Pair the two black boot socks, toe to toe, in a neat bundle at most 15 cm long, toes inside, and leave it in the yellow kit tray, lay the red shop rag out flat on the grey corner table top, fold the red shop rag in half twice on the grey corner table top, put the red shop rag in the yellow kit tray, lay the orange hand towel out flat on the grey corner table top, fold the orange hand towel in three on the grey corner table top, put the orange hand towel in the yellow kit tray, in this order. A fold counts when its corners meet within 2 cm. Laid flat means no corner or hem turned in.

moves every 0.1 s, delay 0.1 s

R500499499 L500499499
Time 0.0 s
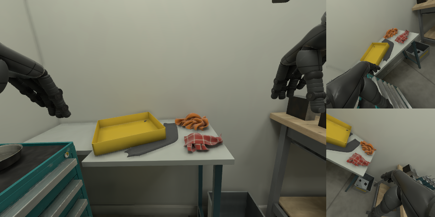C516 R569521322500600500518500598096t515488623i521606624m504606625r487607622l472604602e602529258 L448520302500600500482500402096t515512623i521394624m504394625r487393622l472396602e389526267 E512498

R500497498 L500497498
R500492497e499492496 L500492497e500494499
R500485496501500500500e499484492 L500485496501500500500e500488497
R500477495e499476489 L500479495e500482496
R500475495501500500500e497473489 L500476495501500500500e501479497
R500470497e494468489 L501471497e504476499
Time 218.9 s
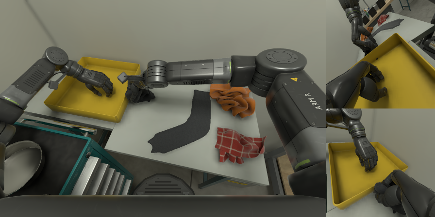C557 R467620344466593483456500590000t515537625i521549625m503548626r488547622l472590609e571561316 L431630355504600507400503503024t515473625i521434626m504433626r488433621l473431609e389583282 E500555

R498494491
R498493490
R498492490
R498492491
R497492490
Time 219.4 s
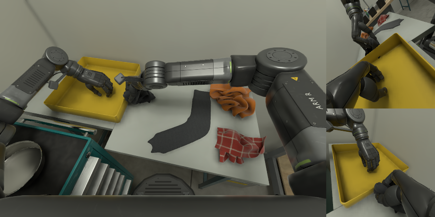C557 R466618341467593483456500590000t515537625i521549625m503548626r488547622l472590609e571561316 L431630355504600507400503503024t515472625i521434626m504433626r488433621l473431609e389583282 E500555

R497492490
R497492490
R498492491 Lt496503500
R498492491e497493501
R498492492
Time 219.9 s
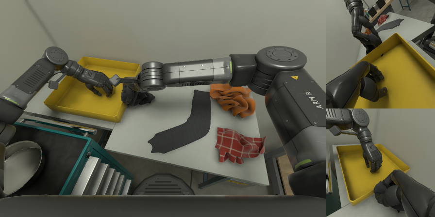C557 R464616337466593483456500590000t515537625i521549625m503548626r488547622l472590609e570560316 L431630355504600507400503503024t515472624i521434626m504433626r488433621l473431609e389583282 E500555

R499493493
hold
hold
R501495499
hold
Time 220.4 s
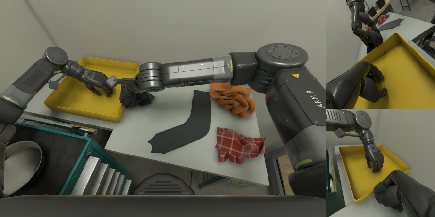C557 R464614334467593483456500590000t515537625i521550625m503548626r488547622l472590609e570559316 L431630355504600507400504503024t515473624i521434626m504433626r488433621l473431609e389583282 E500555

hold
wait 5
Lt498502501
hold
Lt499503501
hold
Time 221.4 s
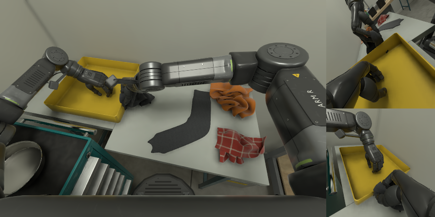C557 R463614334466593483456500590000t515537625i521550625m503548626r488547622l472590609e570558316 L431630355504600507400504503024t514473624i521434626m504433626r488433621l473431609e389583282 E500555

hold
R500497497 Lt499503501
R500497494
R499497490500499500500 Lt500503501
R498497487501498500500
R497497485501498499500
R497497485
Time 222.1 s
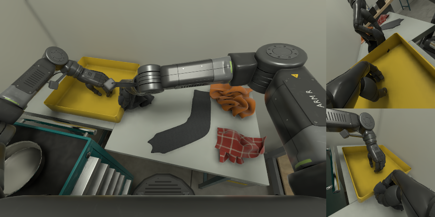C557 R463614331467593484454500589000t515537625i521550625m503548626r488547622l472590609e569559316 L431630355504600507400504503024t515473625i521434626m504433626r488433621l473431609e389583282 E500555

R497496484500498499500
R498496485500498500500 Lt499503500
R498496484500498500500 Lt499503500
R498497485500498500500
R498497484500498499500
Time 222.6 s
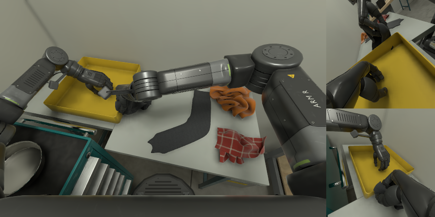C557 R461614324469594483452500588000t515537625i521550625m503548626r488547622l472590609e567559316 L431630355504600507400504503024t516473624i521434626m504433626r488433621l473431609e389583282 E500555

R498496485500498499500e495496501
R498496486500498500500e496496501
R498496490e495499500 Lt497503501
R500497493500499500500e497499500
Re498499500
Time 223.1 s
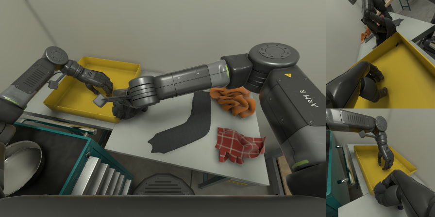C557 R460614319470594483450500587000t515537625i521550625m503548626r488547622l472590609e565559316 L431630355504600507400504503024t516473624i521434626m504433626r488433621l473431609e389584282 E500555

hold
Lt496503501
Lt496502500
R501497500
hold
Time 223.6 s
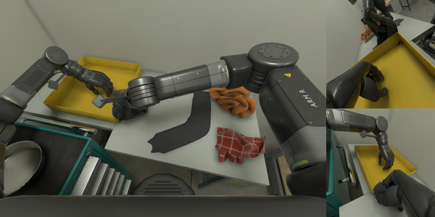C557 R460614318471594483450500587000t515537625i521550625m503548626r488547622l472590609e565559316 L431630355504600507400503503024t515473624i521434626m504433626r488433621l473431609e389583282 E500555

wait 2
R501497498
R500497497
R499497495
R499497494
R499497493
R499497493 Lt496503501
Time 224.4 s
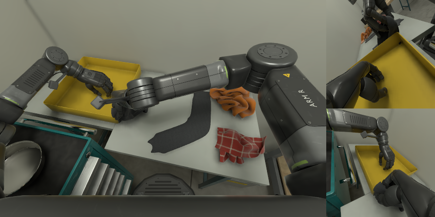C557 R459613317471594483450500587000t515537625i521550625m503548626r488547622l472590609e564559317 L431630355504600507400504503024t515473624i521434626m504433626r488433621l473431609e389583282 E500555

R499496493
R499496493
R498496493
R498496493
R500498495
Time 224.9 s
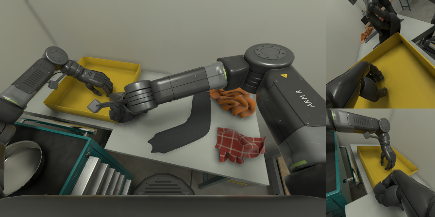C557 R458613314470594483450500587000t515537625i521550625m503548626r488547622l472590609e563559317 L431630355504600507400503503024t515473625i521434626m504433626r488433621l473431609e389583282 E500555

R501500497
hold
R500503499
hold
Lt497502500
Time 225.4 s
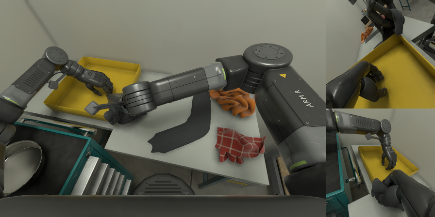C557 R458613313470594483450500587000t515537625i521549625m503548626r488547622l472590609e562559317 L431630355504600507400504503024t515473625i521434626m504433626r488433621l473431609e389583282 E500555

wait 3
R501499501
hold
hold
R501499501
hold
hold
R503496500e501495500 L501500499
R506491501e504491500 L501494499
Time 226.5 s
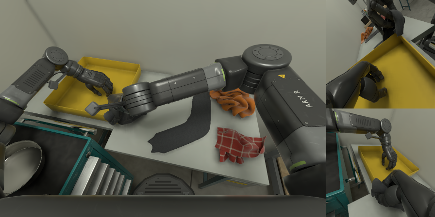C557 R458613313470594483450500587000t515537625i521549625m503548626r488547622l472590609e562559317 L431630355504600507400503503024t514473624i521434626m504433626r488433621l473431609e389583282 E500555

R510482501e509486500 L501484500
R514475500e513483500 L501473499t501500500
R517469500500500501500e517480499 L502466496499498499500t503499500
R519467501500501502500e521480498 L502465492496496499500t503498500
R521463504500504504500 L502465489493493498500
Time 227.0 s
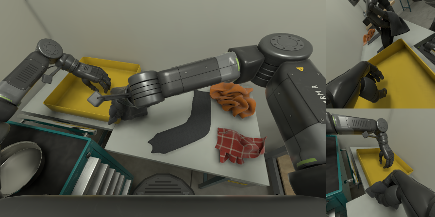C557 R463603313470594483450500587000t515537625i521549625m503548626r488547622l472590609e567553316 L431621354505600506400505502025t514474625i521434626m504433626r488433621l473431609e387581282 E500555

R523460507500507506500 L502467486491492498500
R526456509499510509500 L503468484490490497500
R528454510499512512500 L503469483490489497500
R530452511499513514500e538490487 L502471484490490497500
R530452512499513513500e535489486 L502475485491491497500
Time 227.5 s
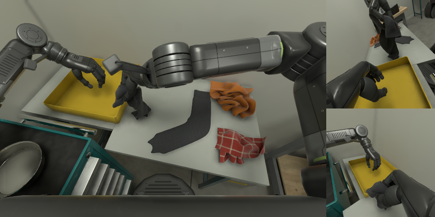C557 R474583318455588488464494593000t515537625i521549625m503548626r488547622l472590609e582547313 L432606347509599492401508486024t515473625i521434626m504433626r488433621l473431609e384576279 E500555

R528452511499513513500e533487486 L502481489494494498500
R525454510499512513500e527490486 L501488493496496499500
R521454509499511512500e524489487
R517454507499509512500e519488488 L501497499
R514455506499508511500
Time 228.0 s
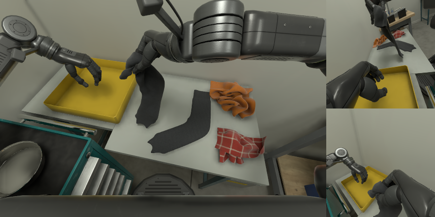C557 R485560324436577497485491598000t515537625i521549625m503548626r488547622l472590609e597541307 L432599344512598485403509477024t515473625i521434626m504433626r488433621l473431609e381573278 E500555

R513454504499507511500
R512455504499507511500
R511460503499506510500
R509468503499505508500
R506478502499503506500
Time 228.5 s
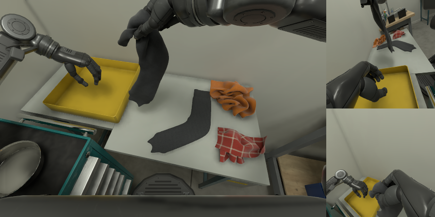C557 R490539326424564504498491600000t515537625i521549625m503548626r488547622l472590609e602536302 L432599343512598485403509477024t515473625i521434626m504433626r488433621l473431609e381573278 E500555

R503488500
hold
hold
hold
hold
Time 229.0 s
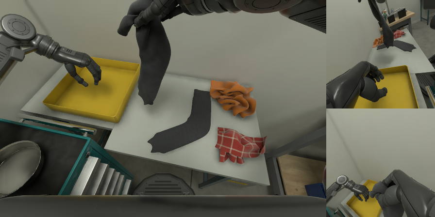C557 R490535327421561505500492600000t515537625i521549625m503548626r488547622l472590609e603534302 L432599343512598485403509477024t515473625i521434626m504433626r488433621l473431609e381573278 E500555

hold
R502499497
hold
hold
hold
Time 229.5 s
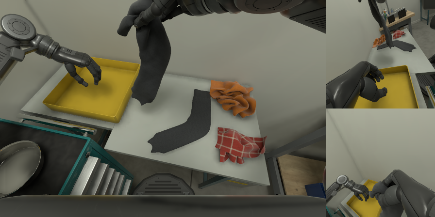C557 R490535327421561505500492600000t515537625i521549625m503548626r488547622l472590609e603535301 L432599343512598485403509478024t515473625i521434626m504433626r488433621l473431609e381573278 E500555

hold
hold
hold
hold
hold
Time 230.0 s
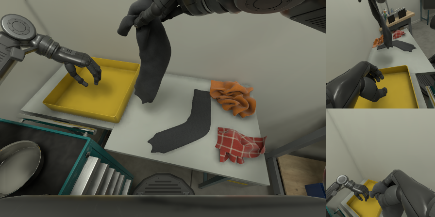C557 R490535327421561505500492600000t515537625i521549625m503548626r488547622l472590609e603534301 L432599343512598485403509477024t515473625i521434626m504433626r488433621l473431609e381573278 E500555

hold
hold
hold
hold
hold
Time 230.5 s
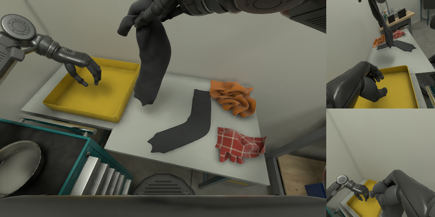C557 R490535327421561505500492600000t515537625i521549625m503548626r488547622l472590609e603534301 L432599343512598485403509477024t515473625i521434626m504433626r488433621l473431609e381573278 E500555

hold
hold
hold
hold
hold
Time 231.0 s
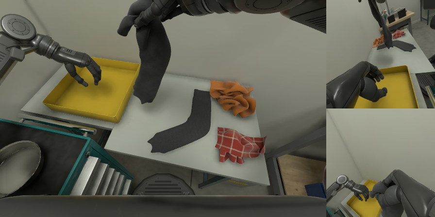C557 R490535327421561505500492600000t515537625i521549625m503548626r488547622l472590609e603535301 L432599343512598485403509477024t515473625i521434626m504433626r488433621l473431609e381573278 E500555

hold
hold
hold
hold
hold
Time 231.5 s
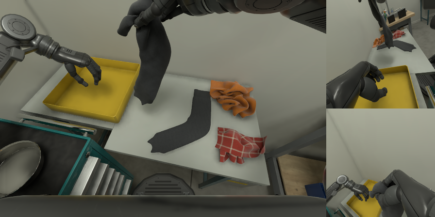C557 R490535327421561505500492600000t515537625i521549625m503548626r488547622l472590609e603535301 L432599343512598485403509477024t515473625i521434626m504433626r488433621l473431609e381573278 E500555

hold
hold
B496499497
B484498488
B469496476
B455494466
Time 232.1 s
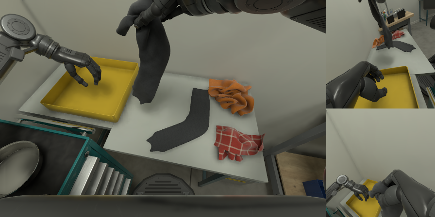C557 R491536326421562504500492600000t515537625i521549625m503548626r488547622l472590609e603534301 L433599342512598484403509477024t515473625i521434626m504433626r488433621l473431609e381573275 E500555

B446493460
B442493458
B444493459
B451494464
B464496472
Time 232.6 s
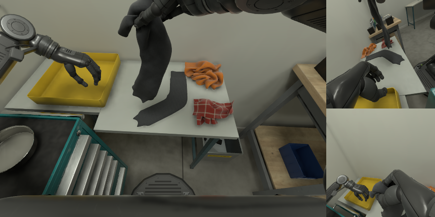C557 R490535327421561505500491600000t515537625i521549625m503548626r488547622l472590609e601534307 L432598344512598485403509477024t515473625i521434626m504433626r488433621l473431609e379573280 E500555

B479497483
R498501506500500500500
hold
hold
R501499498
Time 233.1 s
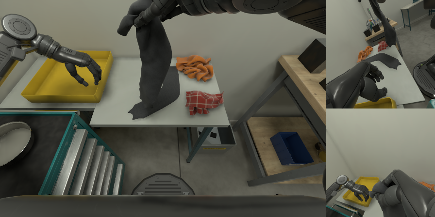C557 R490535327421561505500492600000t515537625i521549625m503548626r488547622l472590609e603535301 L432599344512598485403509477024t515473625i521434626m504433626r488433621l473431609e381573278 E500555

hold
hold
hold
hold
hold
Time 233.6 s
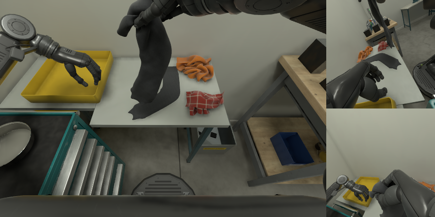C557 R490535327421561505500491600000t515537625i521549625m503548626r488547622l472590609e603534302 L432599344512598485403509477024t515473625i521434626m504433626r488433621l473431609e381573278 E500555

hold
hold
hold
hold
hold
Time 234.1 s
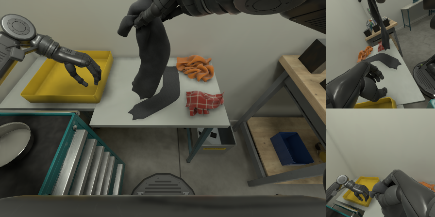C557 R490535326421561505500491600000t515537625i521549625m503548626r488547622l472590609e603535302 L432599343512598485403509478024t515473625i521434626m504433626r488433621l473431609e381573278 E500555

hold
hold
hold
hold
hold
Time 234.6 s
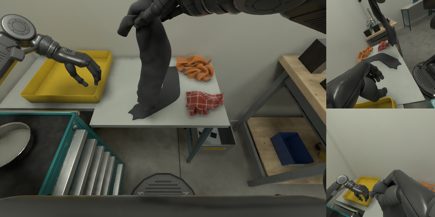C557 R490535327421561505500491600000t515537625i521549625m503548626r488547622l472590609e603535301 L432599343512598485403509477024t515473625i521434626m504433626r488433621l473431609e381573278 E500555

hold
hold
hold
hold
hold
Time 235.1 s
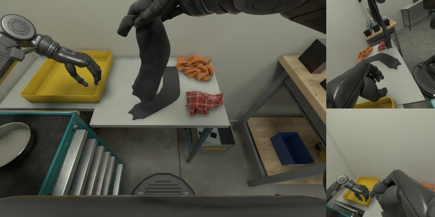C557 R490535327421561505500491600000t515537625i521549625m503548626r488547622l472590609e603535301 L432599343512598485403509478024t515473625i521434626m504433626r488433621l473431609e381573278 E500555

hold
hold
hold
hold
hold
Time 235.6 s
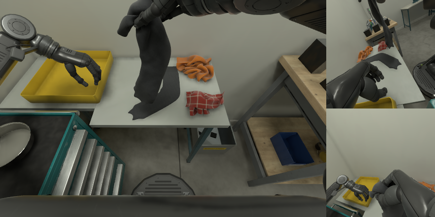C557 R490535327421561505500491600000t515537625i521549625m503548626r488547622l472590609e603535301 L432599343512598485403509478024t515473625i521434626m504433626r488433621l473431609e381573278 E500555

hold
hold
hold
hold
hold
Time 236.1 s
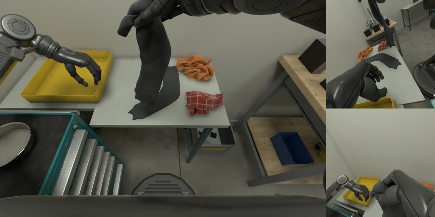C557 R490535327421561505500491600000t515537625i521549625m503548626r488547622l472590609e603535301 L432599343512598485403509477024t515473625i521434626m504433626r488433621l473431609e381573278 E500555

hold
hold
hold
hold
hold
